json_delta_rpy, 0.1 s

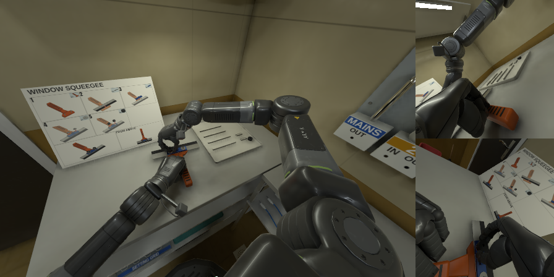R 543 -218 839, 0 0 -100, 74 67 0, 22, tips 15 27 124, 24 63 126, 6 64 125, -10 40 66, -21 39 60. L 421 -217 832, 32 -52 -79, -41 68 -61, 0, tips 21 -44 80, 17 -49 125, 6 -44 74, -10 -40 66, -22 -39 60. Base. Head -39 36. Camera 123 -56 1300, 55 -50 -67, -62 -78 8

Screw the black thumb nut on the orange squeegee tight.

{"right": {"position": {"x": -0.6, "y": -0.2, "z": -0.4}, "rotation": {"roll": -0.2, "pitch": 0.2, "yaw": -6.8}, "grip": 0.00, "thumb": {"thumb_x": 1.9, "thumb_y": 16.2, "thumb_z": -7.5}, "index": {"index_x": -1.4, "index_y": -8.5, "index_z": -3.4}, "middle": {"middle_x": -0.5, "middle_y": -7.6, "middle_z": -3.4}, "ring": {"ring_x": 0.0, "ring_y": 0.0, "ring_z": -1.5}, "little": {"little_x": 0.1, "little_y": 0.4, "little_z": -2.4}}, "left": {"index": {"index_x": -0.1, "index_y": -1.6, "index_z": 0.2}}}
